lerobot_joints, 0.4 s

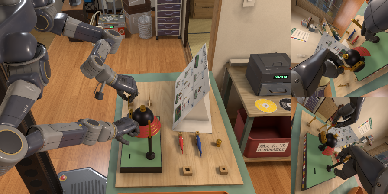R joints 93 84 -137 121 -29 -7 77, 366 -233 190, 33 6 -94, 70 66 28, 32, tips 15 23 124, 24 70 125, 6 70 125, -10 41 66, -21 39 60. L joints -9 63 -85 97 23 -113 72, 388 -68 251, 8 34 -94, -97 23 -1, 0, tips 15 -37 124, 24 -52 126, 6 -52 126, -10 -41 61, -21 -40 55. Torso joints 716. Base. Camera 310 -951 975, 13 77 -63, 98 -19 -3
{"right_j1.pos": 93.2, "right_j2.pos": 84.3, "right_j3.pos": -137.5, "right_j4.pos": 121.1, "right_j5.pos": -29.3, "right_j6.pos": -7.2, "right_j7.pos": 77.5, "right_grip.pos": 33, "right_thumb_x.pos": 14.5, "right_thumb_y.pos": 23.0, "right_thumb_z.pos": 124.0, "right_index_x.pos": 24.0, "right_index_y.pos": 70.5, "right_index_z.pos": 125.5, "right_middle_x.pos": 6.0, "right_middle_y.pos": 69.9, "right_middle_z.pos": 125.0, "right_ring_x.pos": -9.8, "right_ring_y.pos": 40.5, "right_ring_z.pos": 66.4, "right_little_x.pos": -21.1, "right_little_y.pos": 38.9, "right_little_z.pos": 59.8, "left_j1.pos": -9.1, "left_j2.pos": 63.5, "left_j3.pos": -84.7, "left_j4.pos": 97.5, "left_j5.pos": 23.1, "left_j6.pos": -112.6, "left_j7.pos": 72.3, "left_grip.pos": 0, "left_thumb_x.pos": 15.1, "left_thumb_y.pos": -37.5, "left_thumb_z.pos": 124.2, "left_index_x.pos": 24.0, "left_index_y.pos": -51.9, "left_index_z.pos": 125.8, "left_middle_x.pos": 6.5, "left_middle_y.pos": -51.8, "left_middle_z.pos": 125.5, "left_ring_x.pos": -9.6, "left_ring_y.pos": -41.0, "left_ring_z.pos": 60.8, "left_little_x.pos": -21.3, "left_little_y.pos": -40.2, "left_little_z.pos": 54.6, "t1.pos": 715.6, "forward.pos": 0.0, "left.pos": 0.0, "turn_left.pos": 0.0}

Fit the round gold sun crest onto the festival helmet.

{"right_j1.pos": 93.2, "right_j2.pos": 84.4, "right_j3.pos": -137.4, "right_j4.pos": 121.2, "right_j5.pos": -29.3, "right_j6.pos": -7.2, "right_j7.pos": 77.5, "right_grip.pos": 34, "right_thumb_x.pos": 14.7, "right_thumb_y.pos": 22.9, "right_thumb_z.pos": 124.0, "right_index_x.pos": 23.9, "right_index_y.pos": 70.5, "right_index_z.pos": 125.4, "right_middle_x.pos": 5.9, "right_middle_y.pos": 69.9, "right_middle_z.pos": 124.9, "right_ring_x.pos": -9.8, "right_ring_y.pos": 40.6, "right_ring_z.pos": 65.8, "right_little_x.pos": -20.8, "right_little_y.pos": 38.8, "right_little_z.pos": 59.8, "left_j1.pos": -11.0, "left_j2.pos": 62.7, "left_j3.pos": -85.5, "left_j4.pos": 94.9, "left_j5.pos": 22.1, "left_j6.pos": -110.8, "left_j7.pos": 73.0, "left_grip.pos": 0, "left_thumb_x.pos": 15.9, "left_thumb_y.pos": -44.1, "left_thumb_z.pos": 122.3, "left_index_x.pos": 23.1, "left_index_y.pos": -48.5, "left_index_z.pos": 124.6, "left_middle_x.pos": 5.8, "left_middle_y.pos": -48.4, "left_middle_z.pos": 124.1, "left_ring_x.pos": -9.7, "left_ring_y.pos": -40.9, "left_ring_z.pos": 60.9, "left_little_x.pos": -21.0, "left_little_y.pos": -40.1, "left_little_z.pos": 54.5, "t1.pos": 715.1, "forward.pos": -0.1, "left.pos": 0.1, "turn_left.pos": 0.0}
